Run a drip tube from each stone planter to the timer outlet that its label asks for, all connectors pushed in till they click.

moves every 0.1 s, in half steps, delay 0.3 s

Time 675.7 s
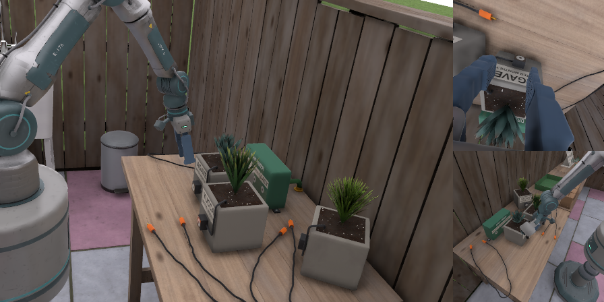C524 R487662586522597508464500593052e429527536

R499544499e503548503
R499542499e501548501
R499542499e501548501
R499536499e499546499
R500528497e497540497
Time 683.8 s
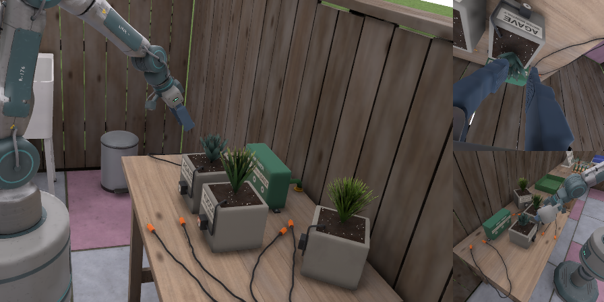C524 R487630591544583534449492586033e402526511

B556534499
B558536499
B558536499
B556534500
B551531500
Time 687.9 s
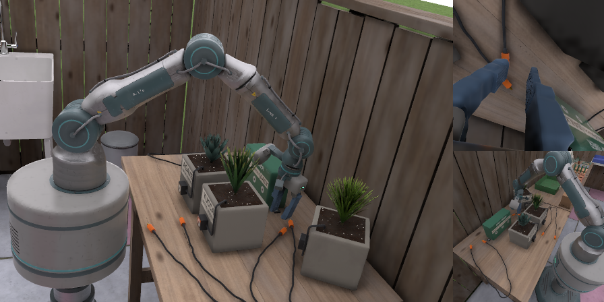C524 R566688554489599510428485568033e496569548

hold
hold
hold
hold
R497496503
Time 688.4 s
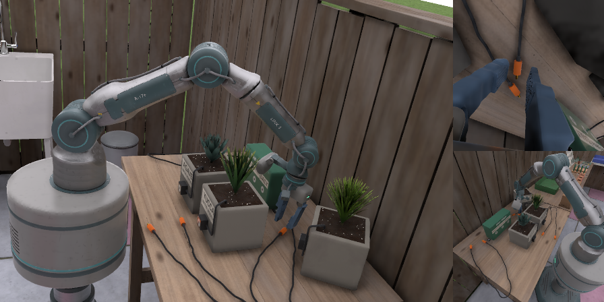C524 R567690552490599509426486566033e497570548

hold
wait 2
R497514497
R499530496
R499542496
R497540497
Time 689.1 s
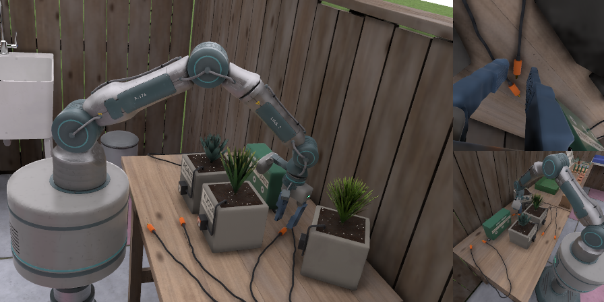C524 R567691552490599509426486566033e497571548

R496532499
R497522500
R497514500
R497508500
R496506501
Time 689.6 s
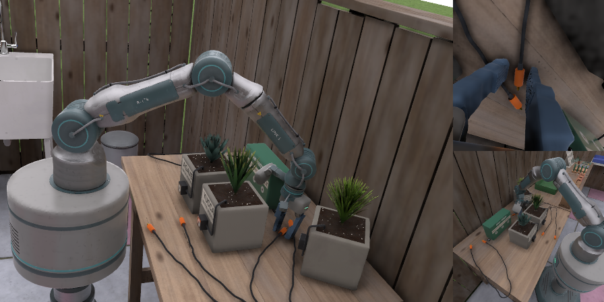C524 R567700551489599509426486566033e500576547

hold
R496504501501500501467
hold
hold
hold
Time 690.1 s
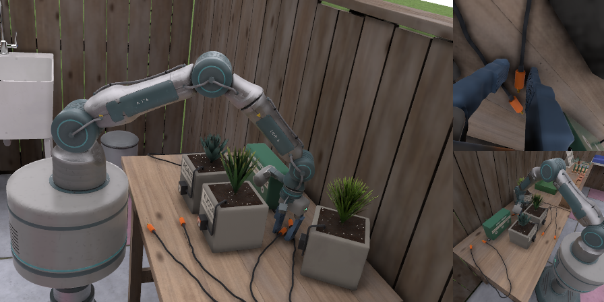C524 R568701551491599509426487566033e500576547

hold
hold
hold
hold
R496476501
R497452500500502500500
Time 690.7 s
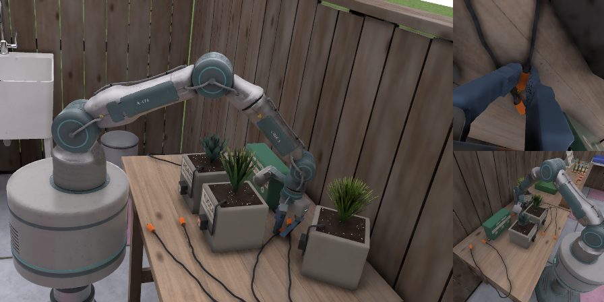C524 R568701551490599509426486566013e500577547

R503440492497512494500
R501450482493522490500
R506456475490534484500
R508460469490540482500
R513462462493550476500
R511466455494556475500
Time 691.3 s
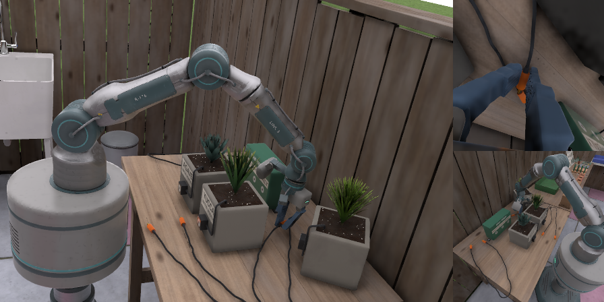C524 R568691549495600507433491574013e495568546

R507472453497560480500
R500484455500558489500
R490496459504556501500
R480504463506552511500
R479510468509546517500
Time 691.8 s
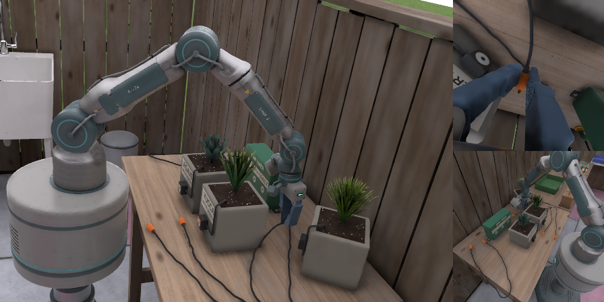C524 R571684537515599499478504597013e488559543

R482514470509542517500
R486518472510538516500
R493518476510534513500
R496510484506520508500
R497502494503508503500
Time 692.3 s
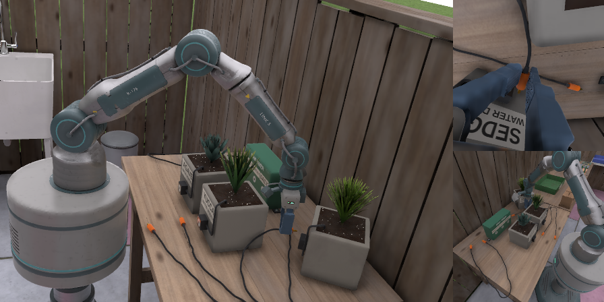C524 R568686530505600502515497599013e491563538

hold
hold
hold
R503496500500502503500
R508496500500502506500
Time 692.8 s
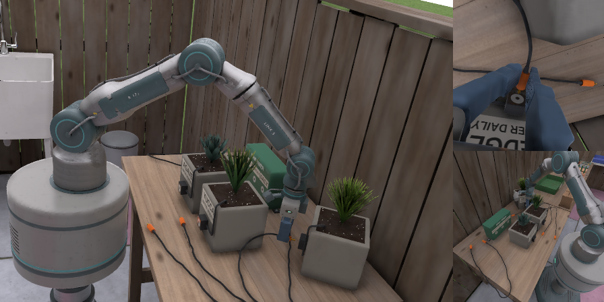C524 R567689527500600506527494596013e493566536

R513496499
R511498497
R510496496
R508496497
hold
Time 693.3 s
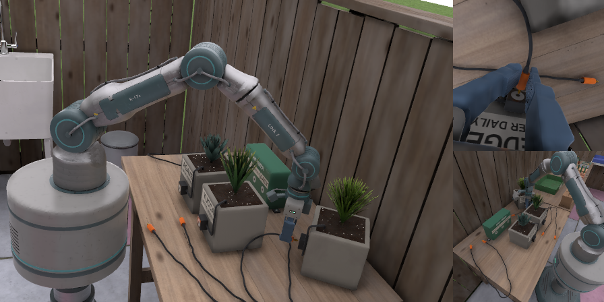C524 R570689526498600506528495596013e495568536

R504498499
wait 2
R500498500
R504496499
R525496491
R544496487
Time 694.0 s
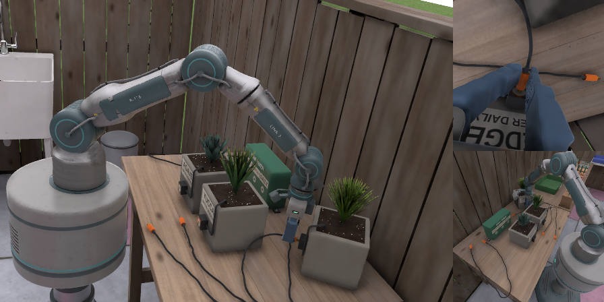C524 R571688526498600506528495596013e495569535

R540496489
R527496493
hold
R497496500
hold
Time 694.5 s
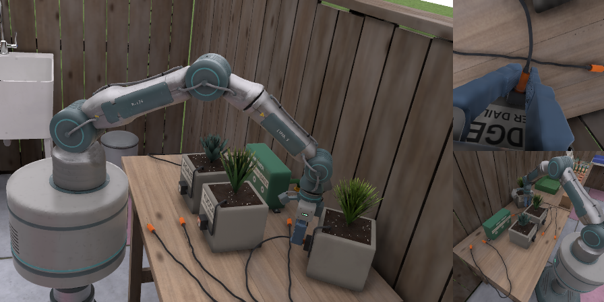C524 R578688524498600506528495596013e498575534

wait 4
R497496500500500500514
hold
hold
hold
R494488503
R487474507
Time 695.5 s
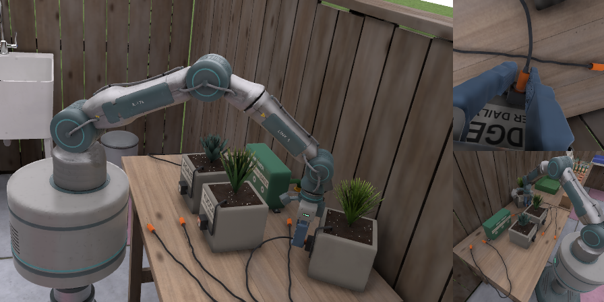C524 R578688524498600506528495596027e498575534

R482460510
R479456510499498499500
R484462513496488496500
R492476520493472490500
R499486527490460484500
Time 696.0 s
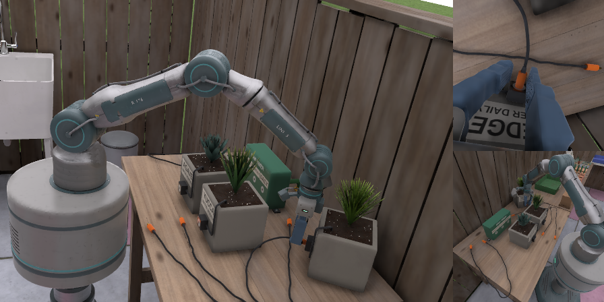C524 R576683525498600506528495596027e495569535

R501490533487452482500
R503488534486448477500
R504488535487446476500
R506490537489444475500
R506490542489440475500
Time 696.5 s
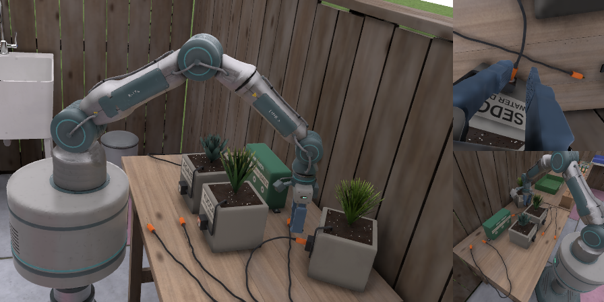C524 R575679531508600498498502600027e490561541

R503494548489436483500
R500498554490436496500
R499504555494436511500
R496508555497438525500
R494514551500440534500
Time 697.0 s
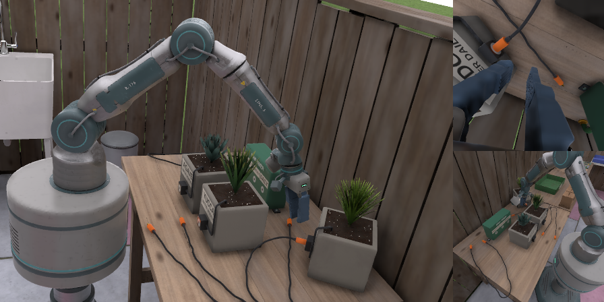C524 R577677543527596499445517582027e485555547

R493520550500442537500
R492528545500440537500
R490532544500440534500
R490536538501446530500
R493532533501454524500
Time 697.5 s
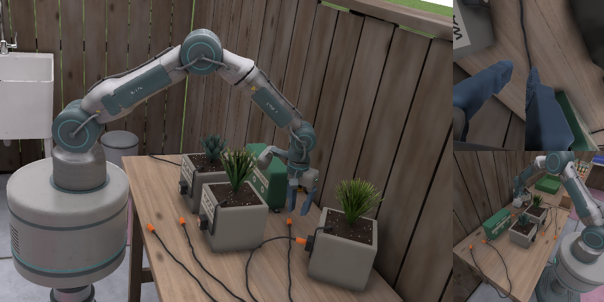C524 R577681554503600505412500547027e495568551

R493522521501468516500
hold
R496498501
hold
hold
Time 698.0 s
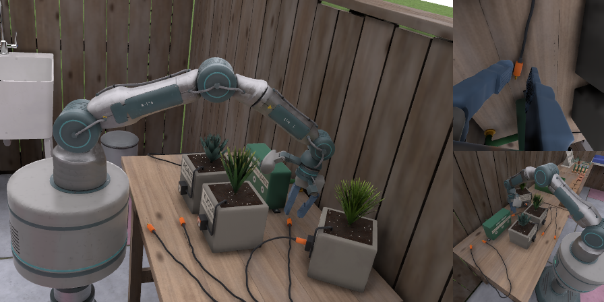C524 R575689562479598502403479509027e503583555

R500516500500502500500
R501532501500504500500
R500544500
R500538500
R497532500
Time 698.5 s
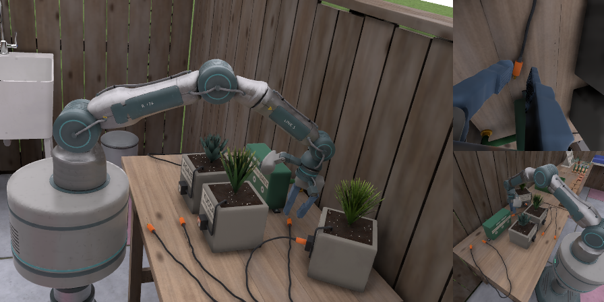C524 R576693562479598503403479511027e504586555

R497522500
R497514500
R497508500
hold
hold
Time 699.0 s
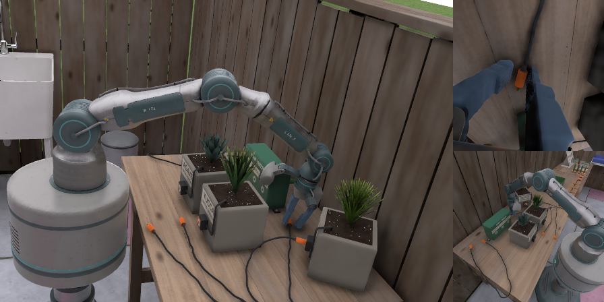C524 R576700562479598503403479511027e506590555

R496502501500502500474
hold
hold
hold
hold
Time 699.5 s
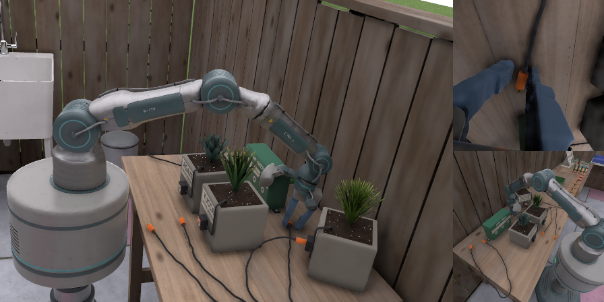C524 R576701562480598503403480512015e506590556

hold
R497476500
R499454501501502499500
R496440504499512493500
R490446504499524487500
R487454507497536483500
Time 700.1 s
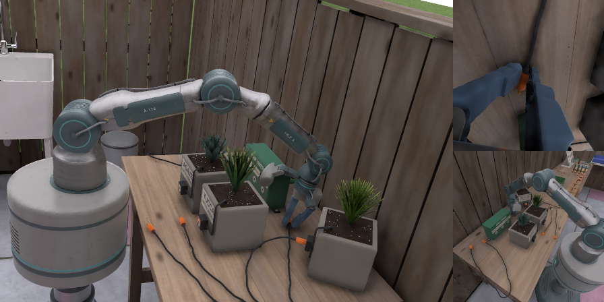C524 R576697562480598503403480512014e505588555

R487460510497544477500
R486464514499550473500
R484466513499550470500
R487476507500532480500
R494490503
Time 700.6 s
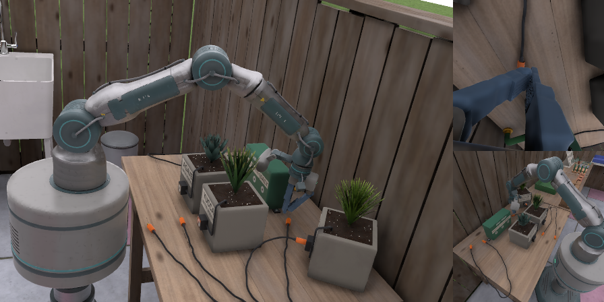C524 R574687564498600504410496543000e496570556

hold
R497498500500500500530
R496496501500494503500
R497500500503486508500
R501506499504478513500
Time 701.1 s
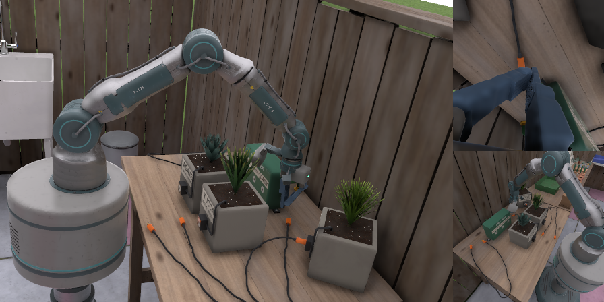C524 R573684565507600504417504555000e491563556

R501510496504474516500
R501508496504470516500
R499508496504470518500
R499508496501470518500
R500508494501470518500
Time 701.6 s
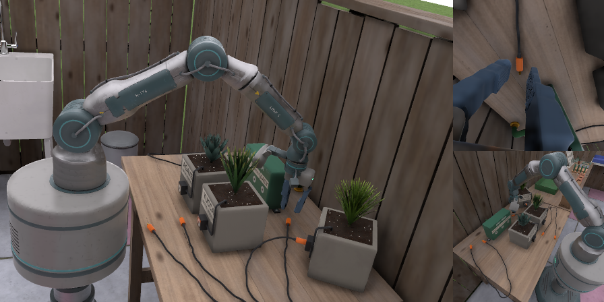C524 R573686565496600507408493539030e496570555

R501508496500470517500
R500508494500472517500
R500508497499474516500
R499506496499478513500
R499502499499486507500
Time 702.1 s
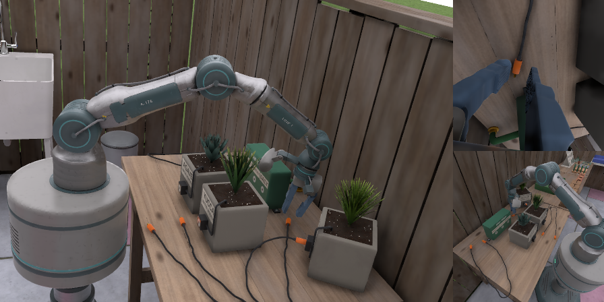C524 R574689563476597505404476512030e503583555

hold
hold
hold
R497498500
R497502500
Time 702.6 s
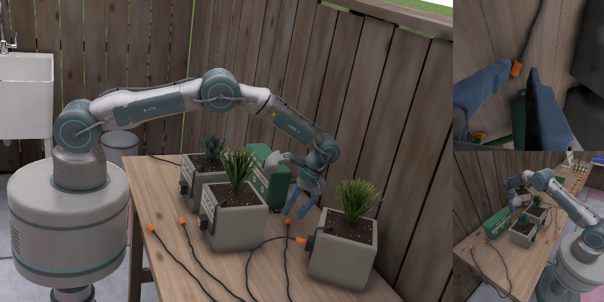C524 R574690563471596502404471504030e506589556

R497512500
R497524500
R497536500
R499536501
R497528500
R497518500499500499488
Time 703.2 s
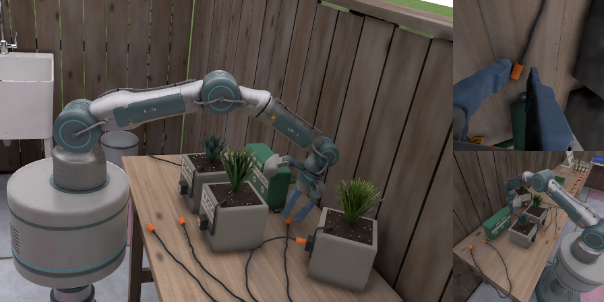C524 R575696563471596502404471504030e507592556

R500510500
R501506501
R499508501
R499506501
R497504500
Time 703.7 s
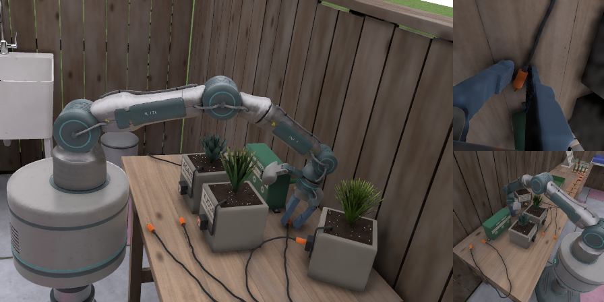C524 R575700563472596501404472504018e508596556

R497504500
R496504501501500501483
hold
R494504500
hold
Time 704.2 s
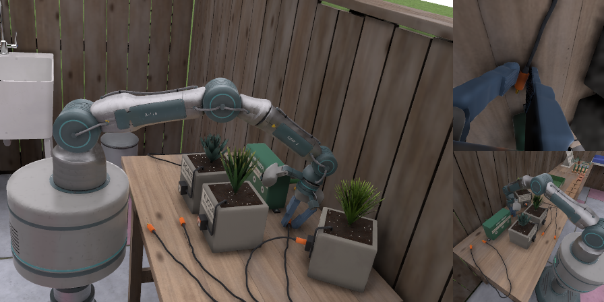C524 R575701563472596501404472504017e508597556

hold
hold
R497478500500500500500
R497454500499502499500
R496436501497514492500
R489440503496528484500
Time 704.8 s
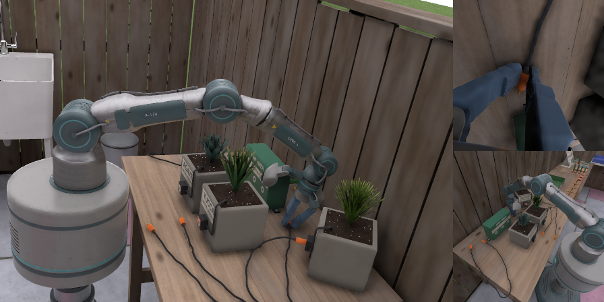C524 R575701563471596501404471504014e508597556

R486450506496540476500
R484460507494548472500
R484466510496554467500
R486466511497556466500
R483466511501556465500
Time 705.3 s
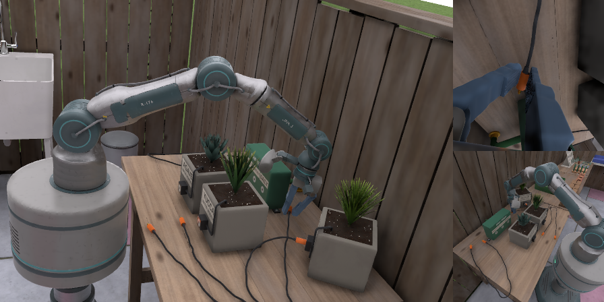C524 R574688564487599503405486529014e500576556

R480468511503558466500
R463476514504560476500
R443486520504560490500
R425498527506552506500
R415504534506540517500
